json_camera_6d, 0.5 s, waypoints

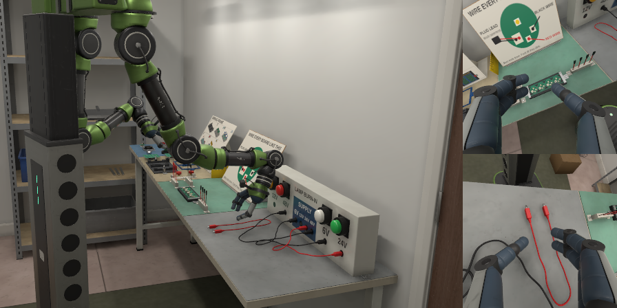R 26 220 1780, -62 70 37, -21 -59 78, 36, tips 0 -27 146, 12 26 147, -12 26 146. L -279 -40 2123, 72 61 33, -6 53 -85, 35, tips 0 27 146, 12 -26 146, -12 -26 146. Base. Camera 692, 3 -97 -22
{"right": {"position": [0.026, 0.220, 1.780], "rotation": [-0.761, -0.403, -0.508, -0.206, -0.592, 0.779], "gripper": 0.036, "thumb": [0.000, -0.027, 0.146], "index": [0.012, 0.026, 0.147], "middle": [-0.012, 0.026, 0.146]}, "left": {"position": [-0.279, -0.040, 2.123], "rotation": [0.690, -0.594, -0.413, -0.056, 0.525, -0.849], "gripper": 0.035, "thumb": [0.000, 0.027, 0.146], "index": [0.012, -0.026, 0.146], "middle": [-0.012, -0.026, 0.146]}, "base": [0.000, 0.000, 0.000]}

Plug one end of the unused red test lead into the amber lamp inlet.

{"right": {"position": [-0.027, 0.250, 1.779], "rotation": [-0.324, -0.546, -0.772, -0.628, -0.487, 0.608], "gripper": 0.036, "thumb": [0.000, -0.027, 0.145], "index": [0.012, 0.026, 0.147], "middle": [-0.012, 0.026, 0.147]}, "left": {"position": [-0.279, -0.041, 2.123], "rotation": [0.689, -0.595, -0.414, -0.056, 0.526, -0.849], "gripper": 0.035, "thumb": [0.000, 0.027, 0.145], "index": [0.012, -0.026, 0.146], "middle": [-0.012, -0.026, 0.146]}, "base": [0.000, 0.000, 0.001]}
